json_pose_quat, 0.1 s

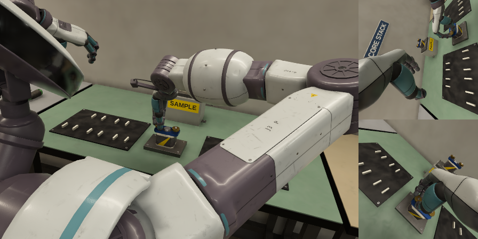R 723 -9 956, 0 0 -100, 94 35 0, 14, tips 15 41 152, 34 73 154, 10 78 155. L 685 298 1144, 50 27 -82, -65 75 -15, 68, tips 22 -14 154, 30 -102 155, 6 -102 155. Base. Camera -98 -341 1412, 86 27 -44, 34 -94 9
{"right": {"position": [0.723, -0.009, 0.956], "rotation": [0.001, -0.570, -0.822, -0.001], "gripper": 0.014, "thumb": [0.015, 0.041, 0.152], "index": [0.034, 0.073, 0.154], "middle": [0.010, 0.078, 0.155]}, "left": {"position": [0.685, 0.298, 1.144], "rotation": [0.296, -0.355, 0.886, 0.035], "gripper": 0.068, "thumb": [0.022, -0.014, 0.154], "index": [0.030, -0.102, 0.155], "middle": [0.006, -0.102, 0.155]}, "base": [0.000, 0.000, 0.000]}

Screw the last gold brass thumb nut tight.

{"right": {"position": [0.724, -0.010, 0.957], "rotation": [-0.001, -0.679, -0.734, 0.004], "gripper": 0.000, "thumb": [0.026, 0.063, 0.145], "index": [0.031, 0.064, 0.151], "middle": [0.008, 0.063, 0.149]}, "left": {"middle": [0.006, -0.103, 0.155]}}
